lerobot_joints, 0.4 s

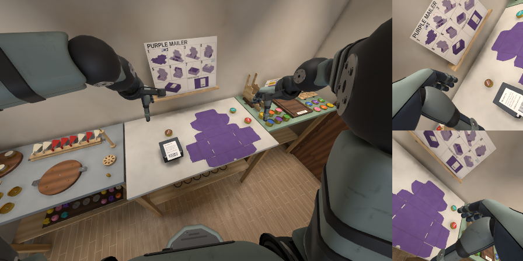R joints 164 -17 -41 114 -44 -18 1, 488 -275 413, 0 0 -100, 100 0 0, 81, tips 13 -10 103, 18 89 104, 3 90 105, -11 90 102. L joints 152 21 53 103 59 -16 -11, 521 124 421, 0 0 -100, -100 0 0, 81, tips 13 10 103, 18 -89 104, 3 -89 105, -11 -90 102. Torso joints 774. Base. Camera 140 3 724, 65 -8 -75, -11 -99 1
{"right_j1.pos": 163.8, "right_j2.pos": -16.6, "right_j3.pos": -40.9, "right_j4.pos": 114.2, "right_j5.pos": -44.1, "right_j6.pos": -18.2, "right_j7.pos": 0.7, "right_grip.pos": 100, "right_thumb_x.pos": 12.5, "right_thumb_y.pos": -10.3, "right_thumb_z.pos": 103.3, "right_index_x.pos": 17.8, "right_index_y.pos": 89.0, "right_index_z.pos": 104.3, "right_middle_x.pos": 3.3, "right_middle_y.pos": 89.6, "right_middle_z.pos": 105.3, "right_ring_x.pos": -10.6, "right_ring_y.pos": 89.9, "right_ring_z.pos": 102.2, "left_j1.pos": 152.3, "left_j2.pos": 20.5, "left_j3.pos": 53.0, "left_j4.pos": 103.2, "left_j5.pos": 58.6, "left_j6.pos": -16.5, "left_j7.pos": -10.7, "left_grip.pos": 100, "left_thumb_x.pos": 12.6, "left_thumb_y.pos": 10.3, "left_thumb_z.pos": 103.3, "left_index_x.pos": 17.7, "left_index_y.pos": -89.0, "left_index_z.pos": 104.3, "left_middle_x.pos": 3.4, "left_middle_y.pos": -89.5, "left_middle_z.pos": 105.3, "left_ring_x.pos": -10.6, "left_ring_y.pos": -90.1, "left_ring_z.pos": 102.1, "t1.pos": 773.5, "forward.pos": 0.0, "left.pos": 0.0, "turn_left.pos": 0.0}

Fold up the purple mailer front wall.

{"right_j1.pos": 163.4, "right_j2.pos": -17.2, "right_j3.pos": -40.1, "right_j4.pos": 113.5, "right_j5.pos": -43.8, "right_j6.pos": -18.4, "right_j7.pos": 1.8, "right_grip.pos": 100, "right_thumb_x.pos": 12.5, "right_thumb_y.pos": -10.3, "right_thumb_z.pos": 103.3, "right_index_x.pos": 17.8, "right_index_y.pos": 89.0, "right_index_z.pos": 104.3, "right_middle_x.pos": 3.3, "right_middle_y.pos": 89.6, "right_middle_z.pos": 105.3, "right_ring_x.pos": -10.6, "right_ring_y.pos": 89.9, "right_ring_z.pos": 102.2, "left_j1.pos": 151.9, "left_j2.pos": 21.2, "left_j3.pos": 52.4, "left_j4.pos": 102.7, "left_j5.pos": 58.2, "left_j6.pos": -16.4, "left_j7.pos": -11.7, "left_grip.pos": 100, "left_thumb_x.pos": 12.6, "left_thumb_y.pos": 10.3, "left_thumb_z.pos": 103.3, "left_index_x.pos": 17.7, "left_index_y.pos": -89.0, "left_index_z.pos": 104.3, "left_middle_x.pos": 3.4, "left_middle_y.pos": -89.5, "left_middle_z.pos": 105.3, "left_ring_x.pos": -10.6, "left_ring_y.pos": -90.1, "left_ring_z.pos": 102.1, "t1.pos": 773.5, "forward.pos": 32.6, "left.pos": -92.8, "turn_left.pos": 4.4}
